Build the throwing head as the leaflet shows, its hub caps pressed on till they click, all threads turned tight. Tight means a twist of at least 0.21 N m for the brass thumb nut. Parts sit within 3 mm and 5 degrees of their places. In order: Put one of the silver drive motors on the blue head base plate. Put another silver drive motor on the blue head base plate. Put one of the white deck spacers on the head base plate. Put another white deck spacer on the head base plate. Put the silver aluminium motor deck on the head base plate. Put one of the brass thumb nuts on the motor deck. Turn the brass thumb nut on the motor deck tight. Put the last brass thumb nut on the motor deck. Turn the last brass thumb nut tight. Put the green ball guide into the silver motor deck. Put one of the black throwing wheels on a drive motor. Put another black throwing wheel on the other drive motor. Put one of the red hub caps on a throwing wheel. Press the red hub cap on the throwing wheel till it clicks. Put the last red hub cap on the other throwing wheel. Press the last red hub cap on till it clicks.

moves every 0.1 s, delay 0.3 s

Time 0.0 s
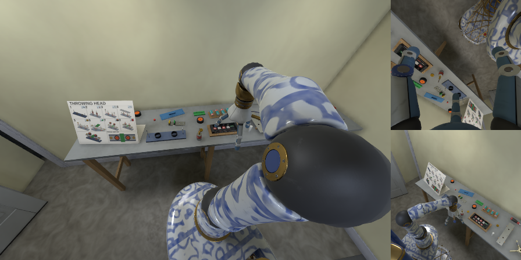C548 R540612347501600500412501452142t500418647i571541647m429541647e528537267

hold
R500497500
R500490500e500491500
R500482500e500482500
R500478500e500478500
R500479500e500479500
R500482500e500479501
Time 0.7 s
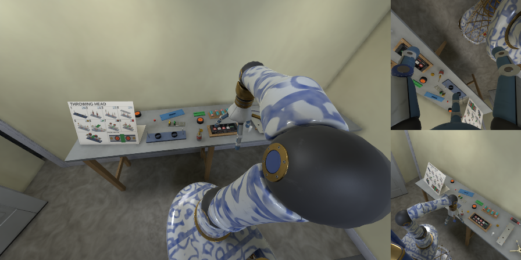C548 R540611347501600500412501452142t500418647i571541647m429541647e528539267

R500490500e500487501
R500498500
hold
hold
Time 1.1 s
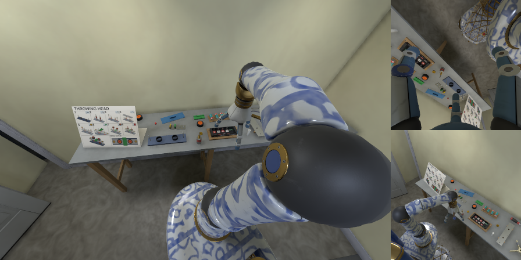C548 R540612347501600500412501452142t500418647i571541647m429541647e528538267

hold
R500498500t500501500i499500500m501500500
Rt500507500i494497500m506497500
Rt500512500i490494500m510494500
R500499500t500511500i491494500m509494500
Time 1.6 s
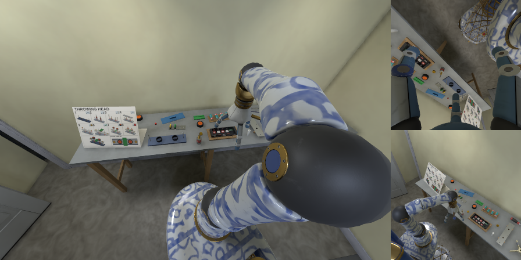C548 R540612347501600500412501452142t500418647i571541647m429541647e528537267

Rt500508499i491495499m509495499
Rt500506500i491495500m509495500
Rt500505500i490495500m510495500
Rt500506500i490494500m510494500
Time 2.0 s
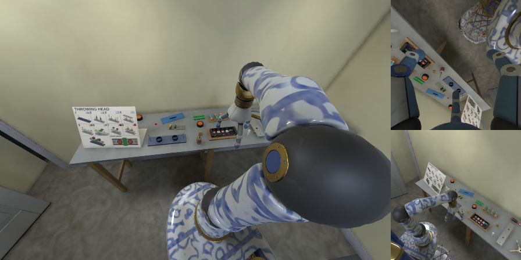C548 R540612347501600500412501452125t500430647i561535647m439535647e528537267

Rt500507500i490494500m510494500
Rt500508500i490494500m510494500
Rt500508500i490494500m510494500
Rt500508500i490494500m510494500
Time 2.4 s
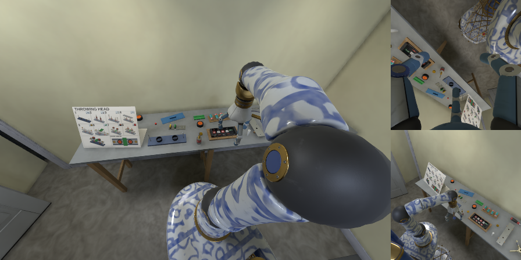C548 R540612347501600500412501452102t500437647i550529647m450529647e528537267

R499500504500501499500t500508500i496497500m504497500
R496501512501505497500t500508500i496498500m504498500
R492502523502509495500t500511500
R488505533502512494500t500505499i491495498m509495498
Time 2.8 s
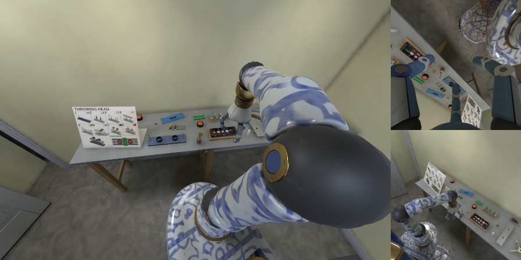C548 R540612347501600500412501452077t500447647i538522647m462522647e528537267

R483512543503515494500t500518496i476486491m524486491
R477521550504518494500t500501500i499500500m501499500
R473531554504519495500t500499501i509505502m491505502e473507554
R470542555505520498500e480513558
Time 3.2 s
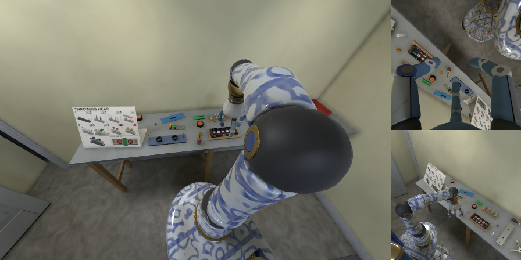C548 R537613357508600501407508463062t500458647i533519647m467519647e522536276

R469553553504521501500e486519561
R467559547503521504500e491524559
R468562540503521506500e497527554
R470560532502520508500e501528547
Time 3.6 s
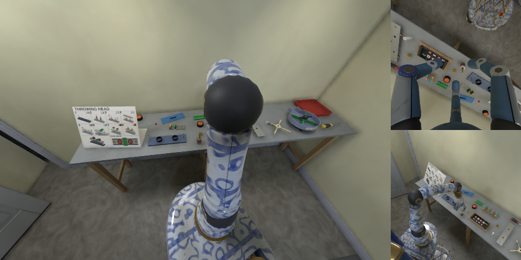C548 R528624377515599502402515488055t500462646i530517646m470517646e511539301

R473553523501518508500e504527539
R477543516501515508500e506523529
R484530510501510506500e505516519
R492516505501506504500e504508510
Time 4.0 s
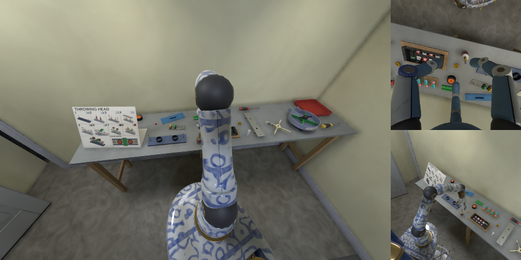C548 R512653397509600500403509523062t500461646i534520646m466520646e508551325

R497505502
hold
hold
hold
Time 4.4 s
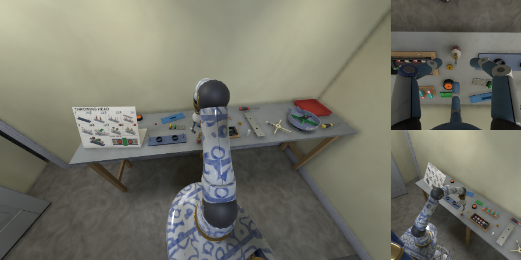C548 R505667402501600500408501539062t500461646i534520646m466520646e510559335

hold
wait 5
R501505499
R501513499t500502500i498499500m502499500
R501524499t500505500i496498500m504498500
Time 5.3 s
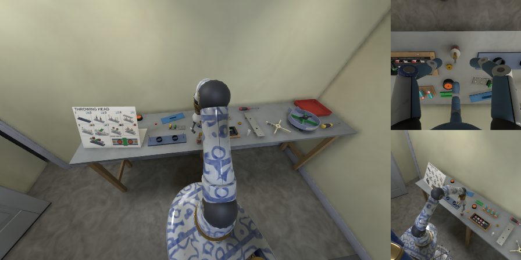C548 R505667403500600500408500539062t500461646i534520646m466520646e510559335

R501534499
R501541500t500504500i496498500m504498500
R500542500t500501500i499499500m501499500
R500534500500500500500t500505499i493496499m507496499
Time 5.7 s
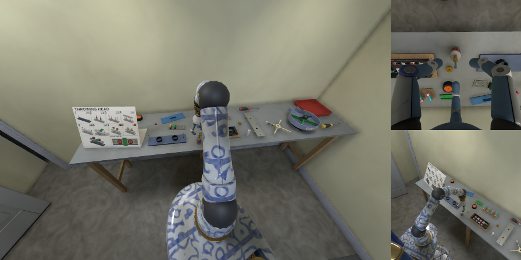C548 R505673402500600500408500539058t500464646i532519646m468519646e510561337

R500524500t500501500i499500500m501500500
R500514500t500505498i494496498m506496498
R500507500t500499501i501500501m499500501
R500503499
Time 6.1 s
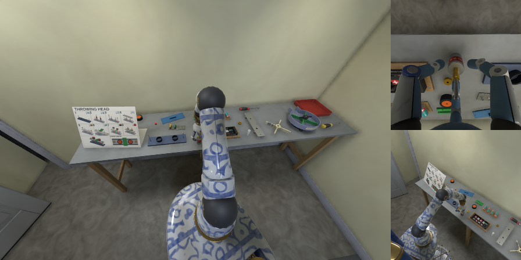C548 R505690402500600500408500539049t500468646i528516646m472516646e509570344

hold
Rt500499500i501501500m499501500
R500499500t500503500i497499500m503499500
Rt500506500i495498500m505498500
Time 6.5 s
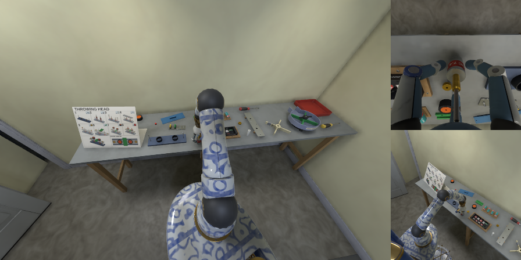C548 R505695402500600500408500539045t500469646i526515646m473515646e509572346

hold
Rt500505500i496497500m504497500
Rt500505500i496497500m504497500
Rt500502499i498498499m502498499
Rt500506498i493496497m508495497
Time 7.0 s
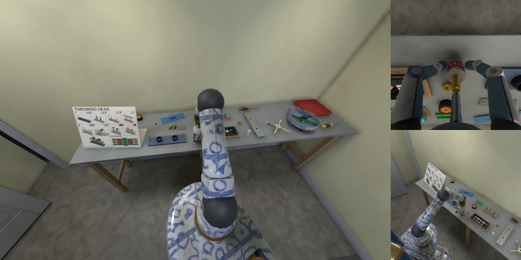C548 R505695402500600500408500539040t500472647i524514647m476514647e509572346

Rt500510496i488493494m513493494
Rt500512495i486492493m514492493
hold
Rm514491493
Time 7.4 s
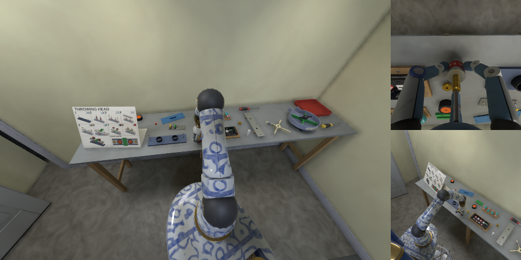C548 R505695402500600500408500539031t500476646i521512646m479512646e509572346

Ri486492493
hold
Rt500511495i485492493
Rt500512495m515491493
hold
R500498500
hold
R500499500
hold
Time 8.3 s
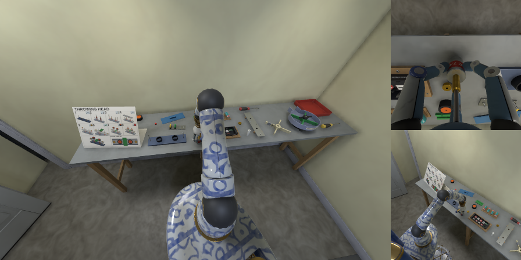C548 R505695402500600500408500539030t500477646i520512646m480512646e509572346

hold
R500493500
R500486500
R498474499
R494464497
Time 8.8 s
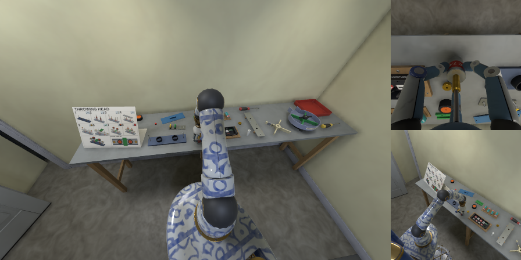C548 R505694402500600500408500539030t500477646i520512646m480512646e509572346

R483463494
R472468493m515490492
R461479491
R452491490
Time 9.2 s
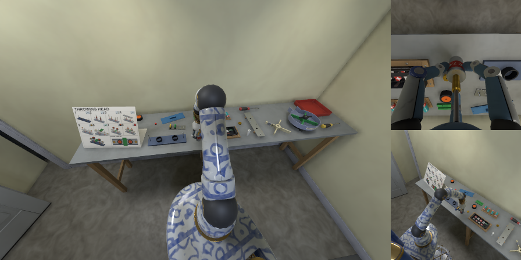C548 R503682401500600500408500539030t500477646i520512646m480512646e509566341

R447497496
R447499506
R451499517
R456501525
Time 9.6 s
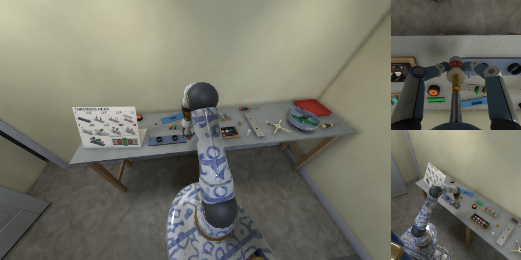C548 R484675398500600500408500539030t500477646i520512646m480512646e502561335

R466508524
R477515518
R488519510
R496520504
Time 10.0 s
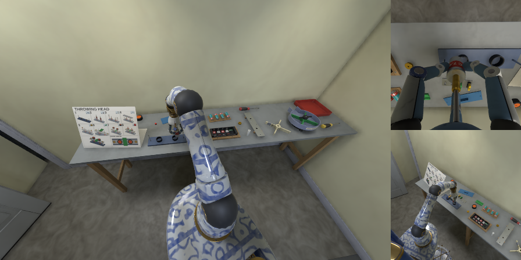C548 R464675406501600500408501539030t500477646i520512646m480512646e491570340

R500514501
R501507500
R501503500
hold
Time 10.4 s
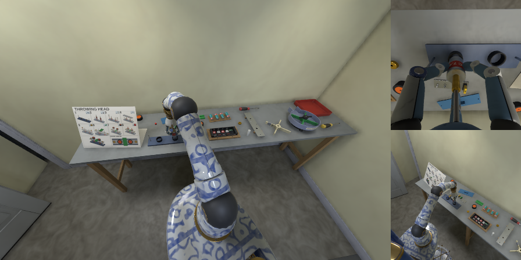C548 R459683410500600500408501539030t500477646i520512646m480512646e486579345

R500499500
hold
hold
hold
hold
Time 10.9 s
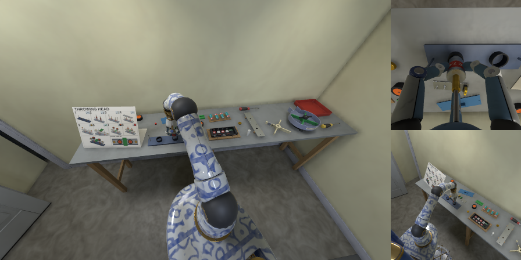C548 R459685410500600500408500539030t500477646i520512646m480512646e486580345

R500500500
R501503501
R501504502500500499500
R500504501
R500505500
R500505499
R500505500
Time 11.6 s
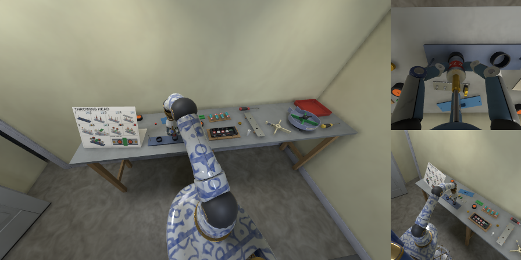C548 R459686410501600500408501539030t500477646i520512646m480512646e486581346

R500505500
R500505500
R500504499
R500504499
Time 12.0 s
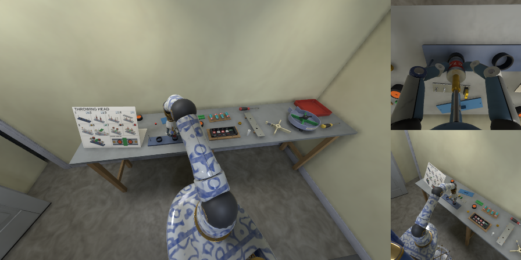C548 R459689410501600500408501539030t500477646i520512646m480512646e486583346

R500505500
hold
hold
hold
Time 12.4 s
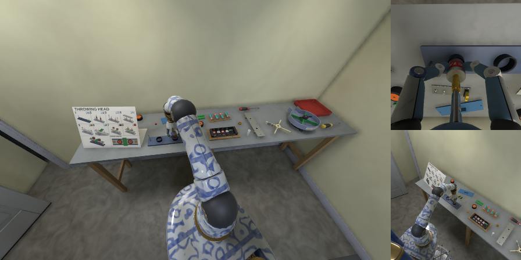C548 R459691410501600500408501539030t500477646i520512646m480512646e485584347

hold
Rt500510496i488494495m512491494
Rt500504498i495498498m505497498
R500500500t500499500i501500500m500501500
Rt500499500i501501500m499501500
Rt500499500i501501500m499501500
Rt500498500i502501500m498501500
Rt500495500i504502500m496502500
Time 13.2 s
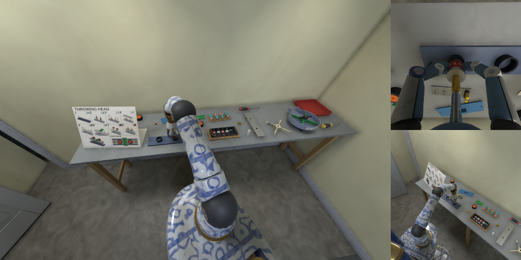C548 R459692410501600500408501539032t500476646i521512646m479512646e485584347

Rt500495500i504502500m496502500
hold
Rt500498500m498501500
Rt500498500i503502500m497501500
Rt500495500i504503500m496502500
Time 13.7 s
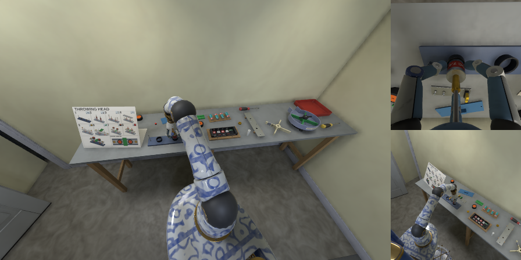C548 R459692410501600500408501539041t500471646i525514646m475515646e485585347

R500498500t500496500
R500493500
R500487499
R501477499
R500466500
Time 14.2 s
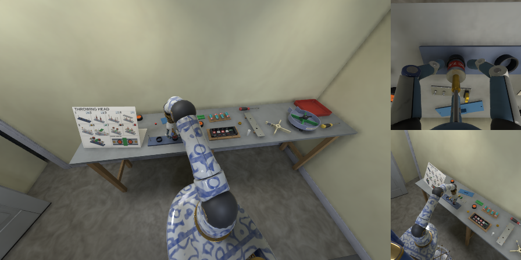C548 R459692410501600500408501539050t500466646i528517646m471517646e485584347

R500456500
R500448500499500500500
R501446500
R500446500
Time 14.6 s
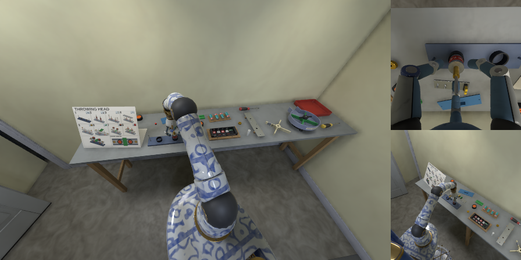C548 R459682410501600500408501539053t500465646i530518646m470517646e486579345

R499446500500498500500
R498446500500496500500t500497500i503501500m497502500
R494450500499491500500t500496500i504502500m496502500
R489456500499484500500
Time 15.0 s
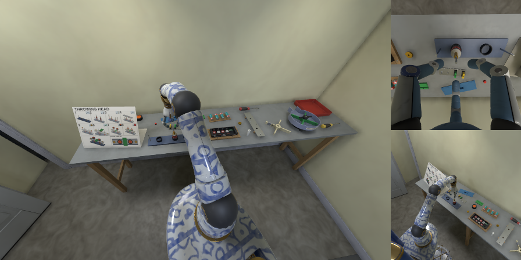C548 R459659410501600500408501539053t500465646i530518646m470517646e489570339

R486467501500480500500
R485476501500479500500
R484483501500478500500
R483488501500478500500
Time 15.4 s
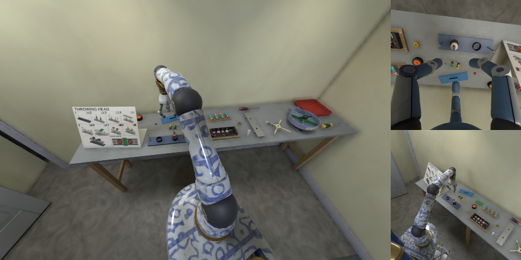C548 R456637411500600500403500526060t500462646i533519646m467519646e490566336

R485493501500480500500
R488495501500483501500
R492497501500488501500
R496499500500493500500
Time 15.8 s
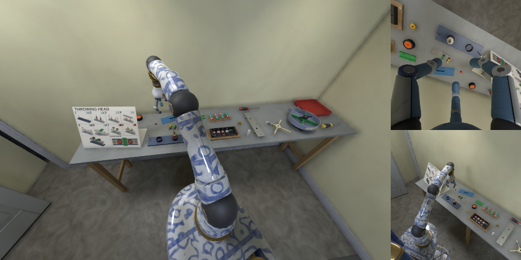C548 R450628411501600500400501493062t500461646i534520646m466519646e487570339

R498500500500497500500
hold
hold
hold
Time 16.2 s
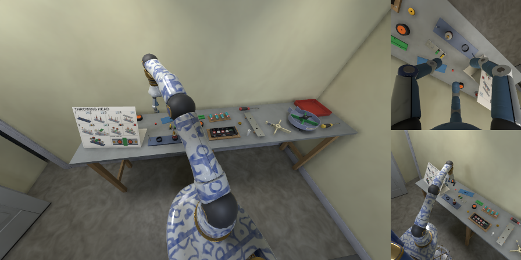C548 R446627411500600500403500474062t500461646i534520646m466519646e484574340

R500499500 B501503499
B504507498
B507513496
B510519494
B513525491
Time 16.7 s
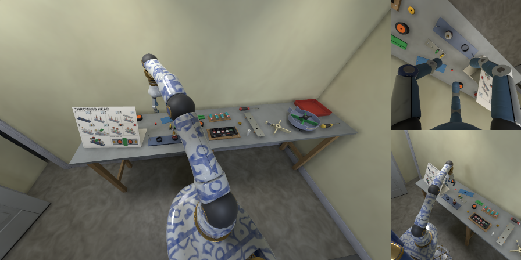C548 R445627411500600500404500474062t500461646i534520646m466519646e484574340

B516529490
B519534488
B522539487
B524544485
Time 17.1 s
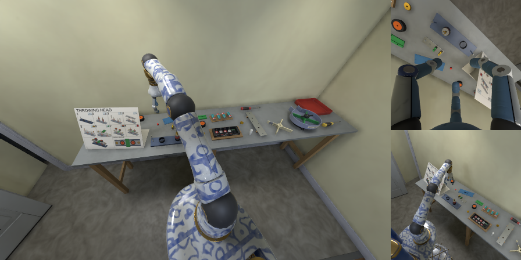C548 R446627412500600500404500474062t500461646i534520646m466519646e483574341

B526548484
B528551483
B530554482
B531556481
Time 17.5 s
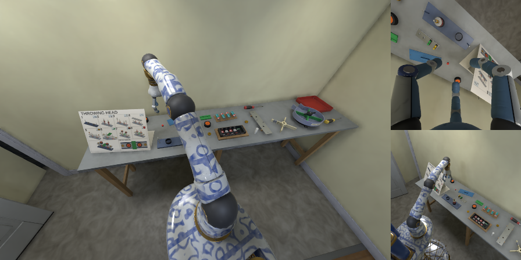C548 R446627412500600500404500474062t500461646i534520646m466519646e484574340

B533559480
B534561479
B535562479
B535562479
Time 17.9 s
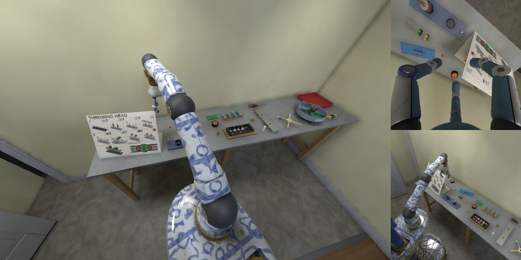C548 R446627412500600500404500474062t500461646i534520646m466519646e481574341

B535563479
B534563479
B534562479
B534561479
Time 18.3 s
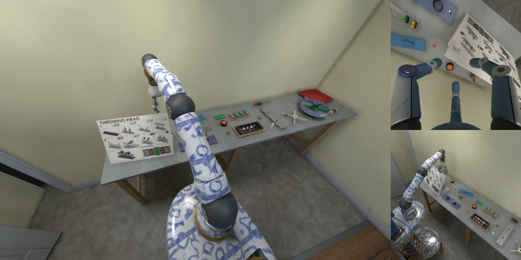C548 R446627412500600500404500474062t500461646i534520646m466519646e484574340

B533559480
B532557481
B530554482
B528551483
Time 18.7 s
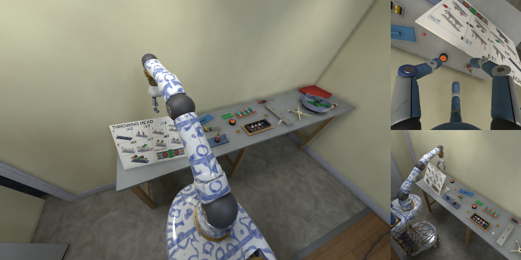C548 R446627411500600500404500474062t500461646i534520646m466519646e484574340

B526548484
B523543485
B521539487
B519534488
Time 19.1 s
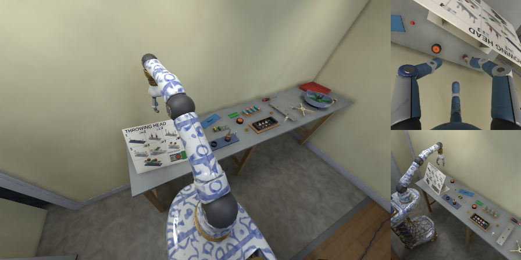C548 R446627412500600500404500474062t500461646i534520646m466519646e484574340

B516529490
B513524492
B510519494
B507513496
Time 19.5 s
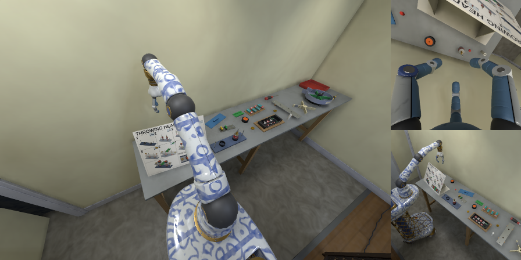C548 R446627412500600500404500474062t500461646i534520646m466519646e485574340

B504507497
hold
hold
hold
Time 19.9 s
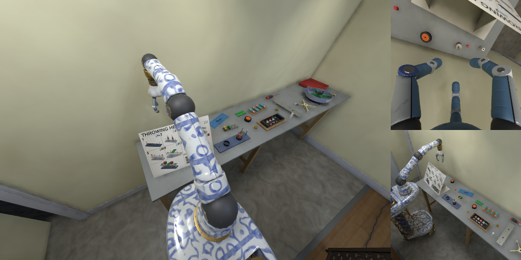C548 R446627411500600500404500474062t500461646i534520646m466519646e485574340

hold
R497502500500497500500
R493505499500493500500
R489513499500490500500
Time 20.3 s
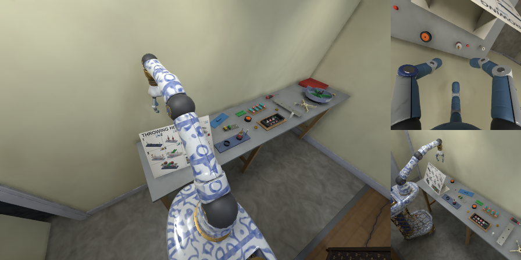C548 R446627412500600500404500474062t500461646i534520646m466519646e484574340

R487523499500488500500
R488536500500489500500
R492545500501492500500
R496548500501496500500
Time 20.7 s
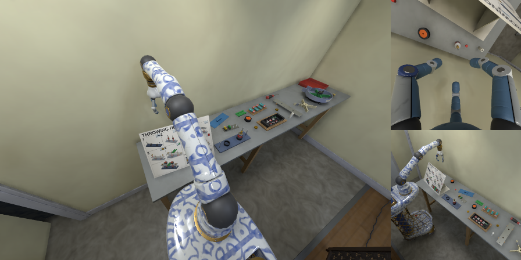C548 R443629411500600500406500465062t500461646i534520646m466519646e483576341

R499548500
R499545501
R500540501
R500530500
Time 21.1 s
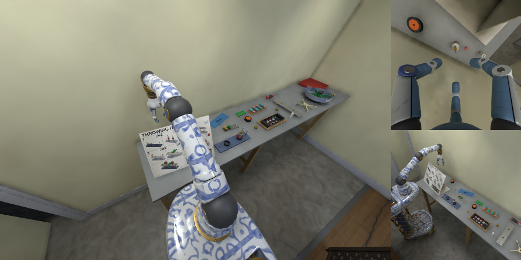C548 R439648411500600500411500453062t500461646i534520646m466519646e482578342

R501520500
R500511500
R500506500
hold
